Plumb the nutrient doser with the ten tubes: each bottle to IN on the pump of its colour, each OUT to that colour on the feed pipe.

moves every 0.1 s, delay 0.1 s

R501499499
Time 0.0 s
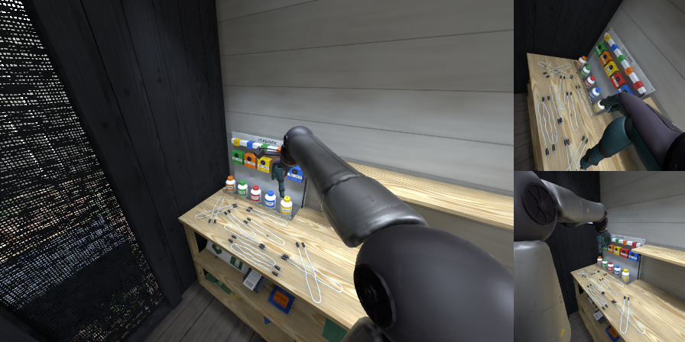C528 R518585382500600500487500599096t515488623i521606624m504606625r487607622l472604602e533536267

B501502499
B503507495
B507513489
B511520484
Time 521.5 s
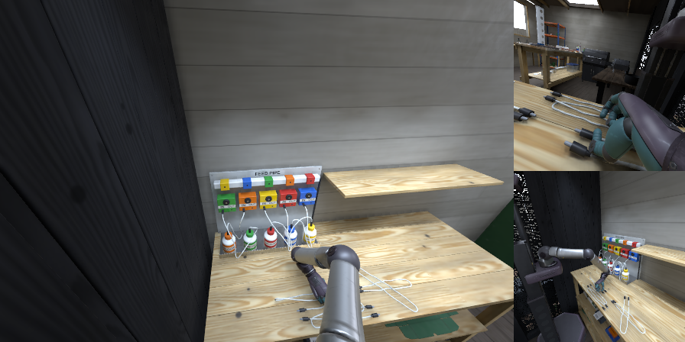C528 R586727355556579474510463408011t518529606i517567608m506543574r490541566l479539559e569631338

R497495522500500499500t500498500
R498488513t499498500
R498484509504500500500
R496485511511500501500
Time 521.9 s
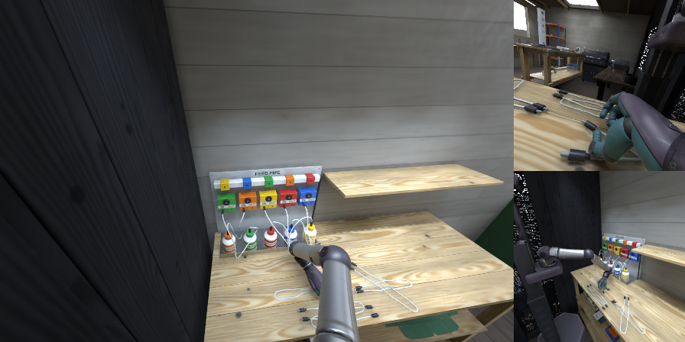C528 R586725361556579474510463408013t517527606i517567608m506543574r490541566l479539559e564634339

R493489516517500502500t500501500e512476497
R492493520520500502500
R491494521521500503500
R491494522522500503500
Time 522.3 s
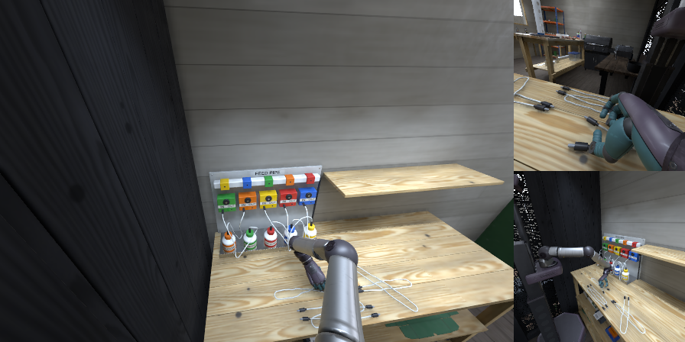C528 R583721368555583489511480403013t517527606i517567608m506543574r490541566l479539559e567626339

R492494517518500502500
R495496511512500501500
hold
hold
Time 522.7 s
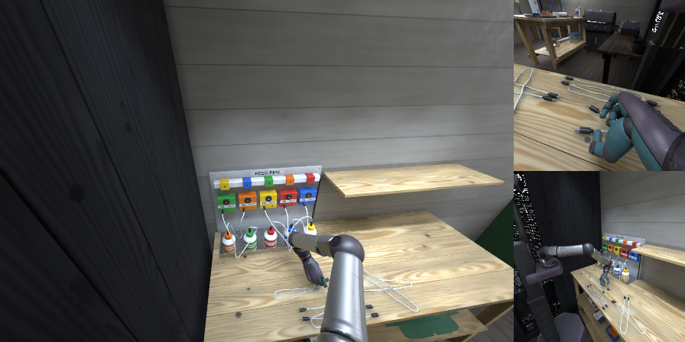C528 R581720374553585505511499401013t517527606i517567608m506543574r490541566l479539559e569619338

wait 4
R501500498
hold
hold
hold
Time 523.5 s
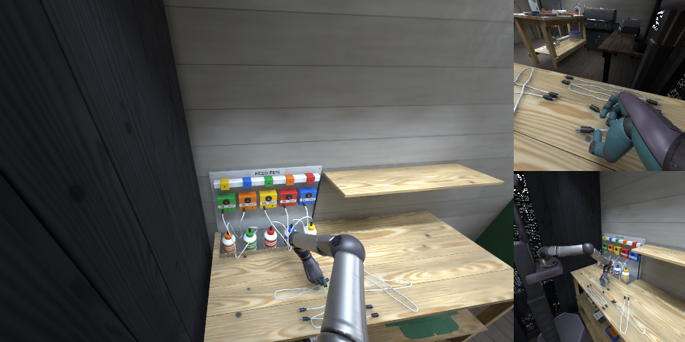C528 R581720374553585506511500401013t517527606i517567608m506543574r490541566l479539559e570619338

R506506500499495506500
R511512502497490512500
R515516503497487517500
R516517503497486518500
R513516502498490513500
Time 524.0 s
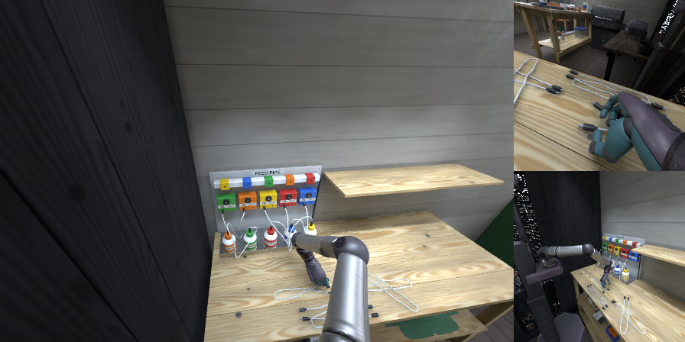C528 R584723375543590508519499402013t517527606i517567608m506543574r490541566l479539559e573619336

R508514501
R503510501
R501506500
R500503499
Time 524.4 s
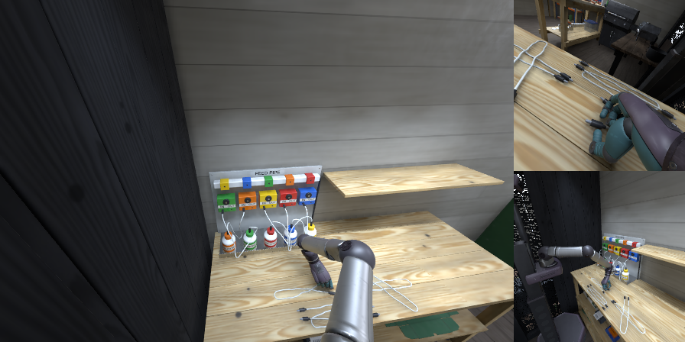C528 R587728376532594509528500404013t517527606i517567608m506543574r490541566l479539559e576622334

hold
hold
Rt501505500i501495500
hold
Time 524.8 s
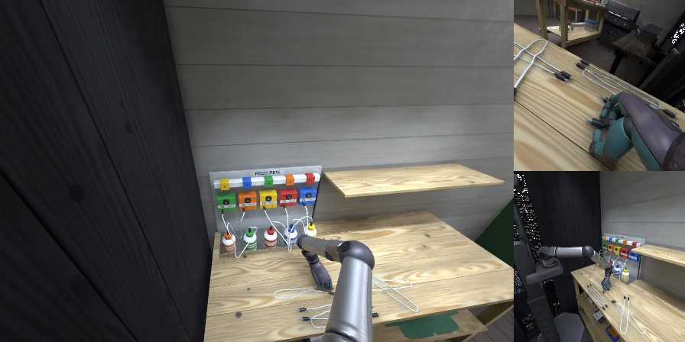C528 R587729376532594509528500404012t517528606i517567608m506543574r490541566l479539559e576622335

hold
Rt500502500i500495500
Ri500495500
Rt500497500i500495500
